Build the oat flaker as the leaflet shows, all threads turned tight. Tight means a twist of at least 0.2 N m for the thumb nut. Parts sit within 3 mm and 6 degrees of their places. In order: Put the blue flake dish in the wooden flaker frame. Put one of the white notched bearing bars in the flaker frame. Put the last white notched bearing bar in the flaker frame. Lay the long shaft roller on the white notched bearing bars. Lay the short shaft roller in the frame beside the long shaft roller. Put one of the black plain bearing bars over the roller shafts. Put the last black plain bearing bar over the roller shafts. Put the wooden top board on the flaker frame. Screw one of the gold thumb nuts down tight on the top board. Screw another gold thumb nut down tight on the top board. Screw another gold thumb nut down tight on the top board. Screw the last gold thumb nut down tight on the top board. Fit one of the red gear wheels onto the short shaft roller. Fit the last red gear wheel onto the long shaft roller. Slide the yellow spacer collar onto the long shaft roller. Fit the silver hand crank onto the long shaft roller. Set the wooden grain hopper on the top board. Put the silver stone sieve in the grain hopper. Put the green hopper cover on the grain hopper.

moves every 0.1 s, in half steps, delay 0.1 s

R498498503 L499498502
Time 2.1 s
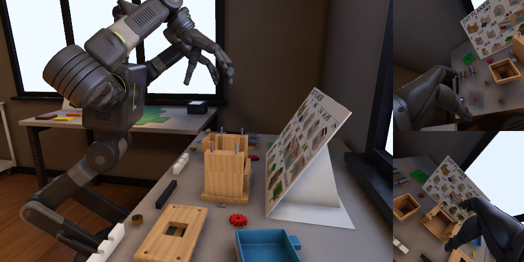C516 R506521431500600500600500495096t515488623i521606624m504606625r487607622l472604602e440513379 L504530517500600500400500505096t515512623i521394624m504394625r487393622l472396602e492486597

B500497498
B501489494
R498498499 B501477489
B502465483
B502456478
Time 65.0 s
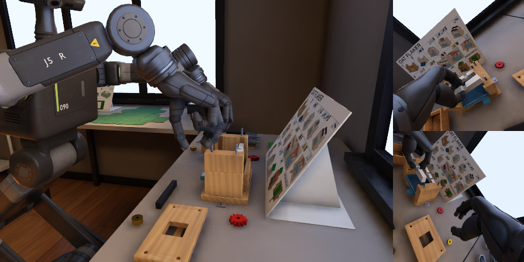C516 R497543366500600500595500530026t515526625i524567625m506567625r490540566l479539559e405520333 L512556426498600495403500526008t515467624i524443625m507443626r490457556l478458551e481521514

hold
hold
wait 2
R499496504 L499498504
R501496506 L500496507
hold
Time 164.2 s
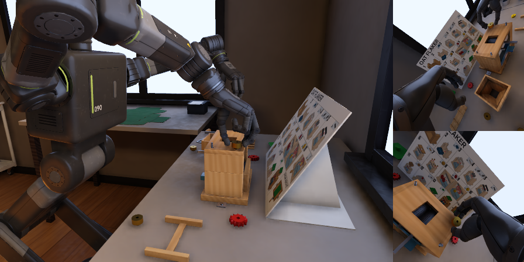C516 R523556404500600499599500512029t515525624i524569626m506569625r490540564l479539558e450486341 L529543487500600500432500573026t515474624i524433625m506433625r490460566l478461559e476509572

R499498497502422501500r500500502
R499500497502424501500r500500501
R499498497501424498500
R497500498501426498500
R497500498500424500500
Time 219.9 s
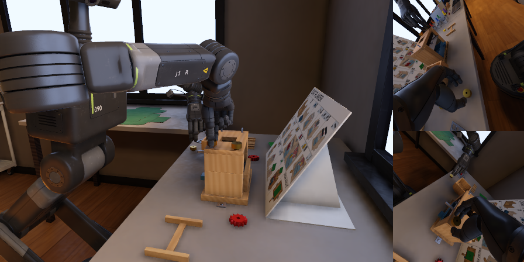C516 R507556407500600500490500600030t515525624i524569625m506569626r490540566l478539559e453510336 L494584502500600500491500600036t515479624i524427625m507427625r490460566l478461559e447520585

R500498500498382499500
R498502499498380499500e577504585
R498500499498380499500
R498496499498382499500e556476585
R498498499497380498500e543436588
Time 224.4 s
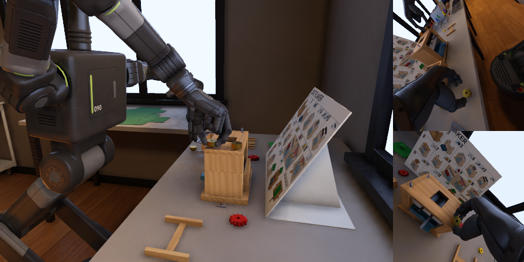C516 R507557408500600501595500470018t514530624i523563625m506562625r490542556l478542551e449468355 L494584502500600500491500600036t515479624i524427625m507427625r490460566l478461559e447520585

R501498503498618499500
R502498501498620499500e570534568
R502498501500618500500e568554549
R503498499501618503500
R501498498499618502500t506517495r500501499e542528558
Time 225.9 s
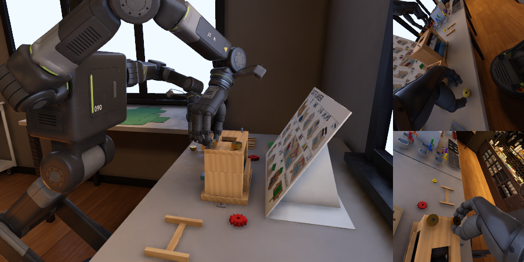C516 R507557408501600500437501423018t515530624i523564625m506562625r490543556l478542551e468473388 L494584502500600500491500600036t515479624i524427625m507427625r490460566l478461559e447520585

R501494496500458500500t500499500i500501500m500501500e498502482
R502494497499436502500t500499500
R501496498497410501500t500499500i500502500m500502500e487490469
R498496499497392501500t500498500i500502500m500502500e485500441
R498498499500382500500t500497500i500503500m500503500e485516417
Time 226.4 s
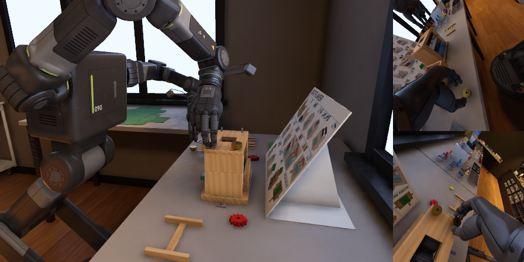C516 R508556408500600500495500400024t515527624i523566626m506565626r490543556l478542551e466472379 L494584502500600500491500600036t515479624i524427625m507427625r490460566l478461559e447520585

R498500499500382500500e479520408
R498498499500380500500
R498498499498382499500m500502500r500499502l500499501
R498498499498382499500r500498506l501498505e444510408
R498498499500384500500r500499505l500498504
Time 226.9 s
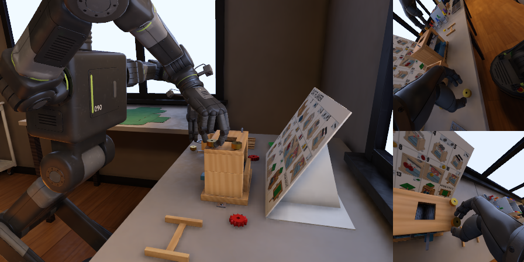C516 R508556408500600500585500447029t515525624i523568626m506569626r490542558l478541552e456476355 L494584502500600500491500600036t515479624i524427625m507427625r490460566l478461559e447520585

R497498498500386500500r500499503l501498504e434530406
R498498496500390500500r500498503l501499505
R501498496500406500500r500498503l501500504e450530439
R502500497501418498500r500499503
R501500498501426498500r500500502
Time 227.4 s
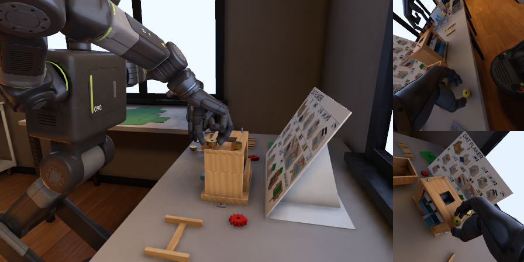C516 R507556408500600499594500534029t515525624i523568626m506569626r490539564l479539559e443483337 L494584502500600500491500600036t515479624i524427625m507427625r490460566l478461559e447520585

R502500497500430500500
R502498497500430500500r500501501e498558472
R499498497500430500500r500501501e507588469
R498500496500428500500e517608475
R499500497500416500500e533612494
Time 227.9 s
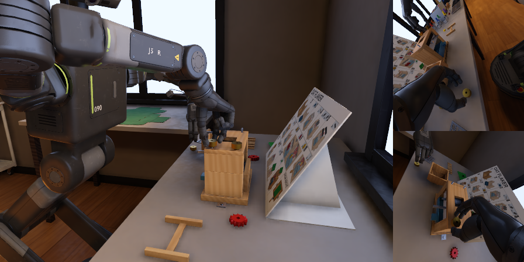C516 R507556408501600500557500582029t515525624i523568626m506569626r490540566l479539559e443500330 L494584502500600500491500600036t515479624i524427625m507427625r490460566l478461559e447520585

R499500497500406500500
R500500500500394500500
R500498500498388499500
R500498500498384499500
R500498500498382499500e577504578
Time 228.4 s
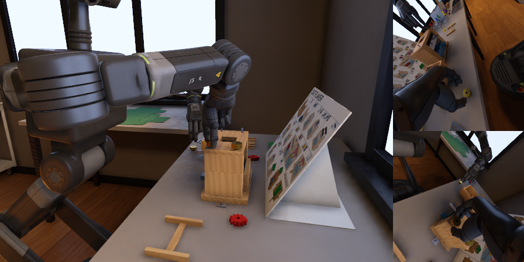C516 R508556408501600500467500595029t515525624i523568626m506569626r490540566l479539559e458515340 L494584502500600500491500600036t515479624i524427625m507427625r490460566l478461559e447520585

R499500502498380499500e573488587
R498498499498380499500
R498496499497380501500e553460588
R498500499496380499500e540422586
R499498497497382498500e527412580
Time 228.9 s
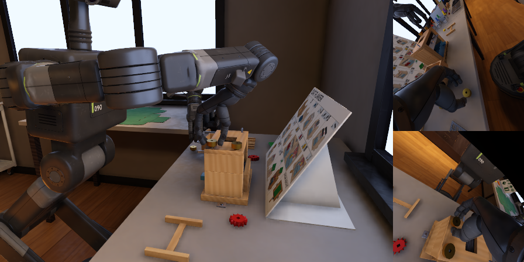C516 R508557408500600501402500518029t515525624i523568626m506569626r490540566l479539559e473507361 L494584502500600500491500600036t515479624i524427625m507427625r490460566l478461559e447520585

R498498496497382498500e514434563
R498500496498396499500e510456548
R498500499498416499500e503466531
R498498499500450500500
R498498499500478500500
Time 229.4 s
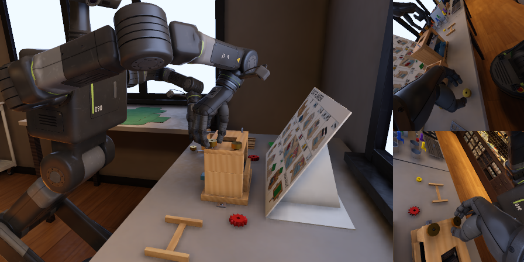C516 R508557408501600500419501441029t515525624i523568626m506569626r490540566l479539559e475496371 L494584502500600500491500600036t515479624i524427625m507427625r490460566l478461559e447520585

hold
hold
R498498499
R498498499500502500500t500504500i500495500m501495500
R498498499500508500500t500505500i500494500m501494500
R498498499500520500500t500505500i500494500m500494500
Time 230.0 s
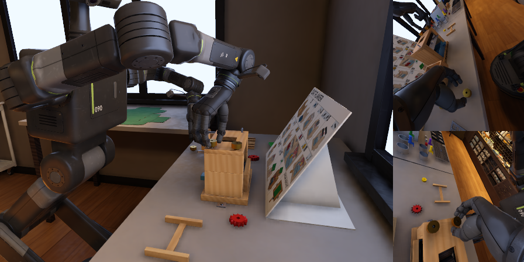C516 R508557408500600500419500441023t515528624i524565626m507566626r490540566l479539559e475496371 L494584502500600500491500600036t515479624i524427625m507427625r490460566l478461559e447520585

R498498499500540500500t500505500i500499500m500499499e498502496
R498500499500564500500t500502499i500497499m500497498
R498500499500590500500t501508497i499494498m500493497r500500499l500500499e494510477
R497500498501610498500t502514495i499490497m499490496r500500497l500500497
R499498497501620498500t502516495i498490497m499490497e473500440
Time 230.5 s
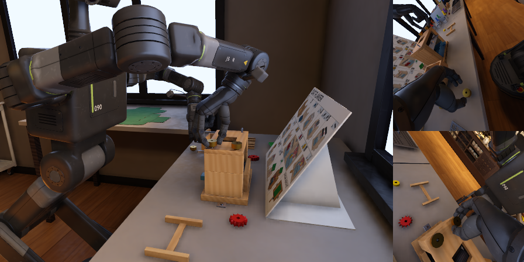C516 R508557408500600499400500501019t515530624i524563625m506564625r490540565l479539558e473498366 L494584502500600500491500600036t515479624i524427625m507427625r490460566l478461559e447520585

R499498497503620499500r500500497
R498498499500620500500r500500497l501501498
R498498499501620498500l501501498
R499498497501620498500m500492497r500500497l501501498
R499498497501620498500l500500498
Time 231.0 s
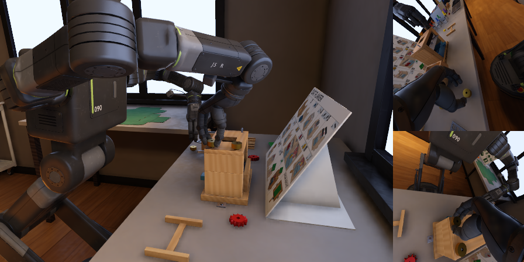C516 R508557408500600499454501589018t515530624i524563625m506563625r490540560l479540555e460498345 L494584502500600500491500600036t515479624i524427625m507427625r490460566l478461559e447520585

R499498497501620498500r500501497l500500498e418460439
R498498499501618498500
R498498499501608498500r500501498l500501498
R498498499501596498500e453404519
R500498500501578498500
